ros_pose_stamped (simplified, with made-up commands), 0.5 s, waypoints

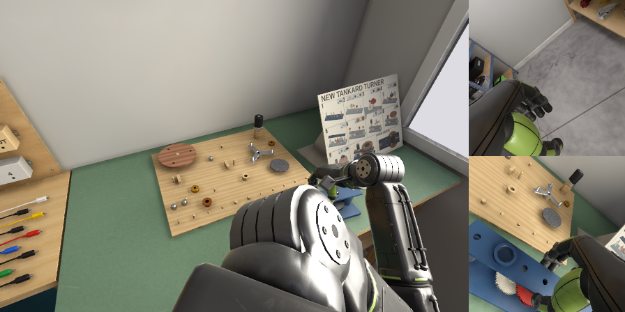R -37 -564 85, -1 0 -100, 61 -80 -1, 38, tips 15 20 124, 24 74 125, 7 74 125, -10 43 56, -22 42 51. L 221 533 284, 1 0 -100, -71 -71 -1, 41, tips 15 -19 124, 21 -75 125, 4 -75 125, -13 -75 121, -28 -76 109. Base. Head -70 40. Camera 46 -79 596, 26 -72 -64, -94 -34 0
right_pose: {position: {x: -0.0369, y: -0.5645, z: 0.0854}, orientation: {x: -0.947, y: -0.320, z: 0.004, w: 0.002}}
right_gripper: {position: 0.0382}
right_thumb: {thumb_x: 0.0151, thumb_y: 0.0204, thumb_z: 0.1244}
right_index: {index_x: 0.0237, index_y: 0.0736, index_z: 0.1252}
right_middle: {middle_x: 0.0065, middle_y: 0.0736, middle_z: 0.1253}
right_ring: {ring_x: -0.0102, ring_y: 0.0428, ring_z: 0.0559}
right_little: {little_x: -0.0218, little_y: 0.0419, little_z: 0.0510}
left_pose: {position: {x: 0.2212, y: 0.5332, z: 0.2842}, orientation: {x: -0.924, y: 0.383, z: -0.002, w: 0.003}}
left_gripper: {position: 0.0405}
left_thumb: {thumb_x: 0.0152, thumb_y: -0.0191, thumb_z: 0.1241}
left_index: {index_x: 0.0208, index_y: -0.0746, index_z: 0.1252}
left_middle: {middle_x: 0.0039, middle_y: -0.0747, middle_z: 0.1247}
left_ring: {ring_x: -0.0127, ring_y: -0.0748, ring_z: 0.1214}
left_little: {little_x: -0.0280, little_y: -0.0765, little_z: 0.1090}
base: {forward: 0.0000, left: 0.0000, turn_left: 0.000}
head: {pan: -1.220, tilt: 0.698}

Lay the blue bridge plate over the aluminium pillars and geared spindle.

right_pose: {position: {x: -0.0366, y: -0.5640, z: 0.0729}, orientation: {x: -0.947, y: -0.320, z: 0.004, w: 0.003}}
right_gripper: {position: 0.0237}
right_thumb: {thumb_x: 0.0171, thumb_y: 0.0494, thumb_z: 0.1165}
right_index: {index_x: 0.0223, index_y: 0.0594, index_z: 0.1222}
right_middle: {middle_x: 0.0055, middle_y: 0.0593, middle_z: 0.1207}
right_ring: {ring_x: -0.0105, ring_y: 0.0423, ring_z: 0.0557}
right_little: {little_x: -0.0213, little_y: 0.0419, little_z: 0.0509}
left_pose: {position: {x: 0.2210, y: 0.5335, z: 0.2841}, orientation: {x: -0.924, y: 0.383, z: -0.001, w: 0.003}}
left_gripper: {position: 0.0397}
left_thumb: {thumb_x: 0.0153, thumb_y: -0.0182, thumb_z: 0.1240}
left_index: {index_x: 0.0211, index_y: -0.0748, index_z: 0.1250}
left_ring: {ring_x: -0.0125, ring_y: -0.0746, ring_z: 0.1211}
left_little: {little_x: -0.0279, little_y: -0.0765, little_z: 0.1090}
base: {forward: -0.0001, left: -0.0001, turn_left: 0.000}
